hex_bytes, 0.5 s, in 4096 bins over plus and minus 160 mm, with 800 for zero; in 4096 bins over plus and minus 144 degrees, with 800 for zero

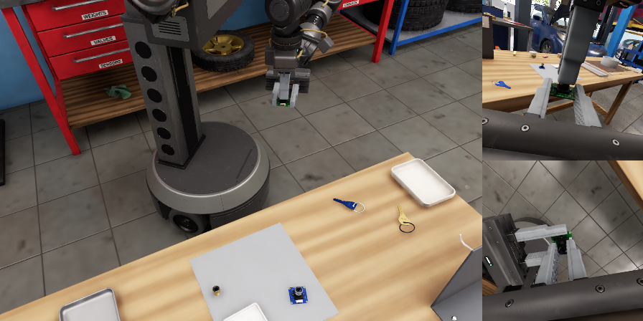R 81 509 738, 0 100 0, -14 0 -99, 13. L 81 539 740, -20 0 -98, -98 0 20, 31. Camera 1393, -3 71 71, 100 4 0

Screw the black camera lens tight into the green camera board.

7F980880B800800860BE1800800800800800800C43
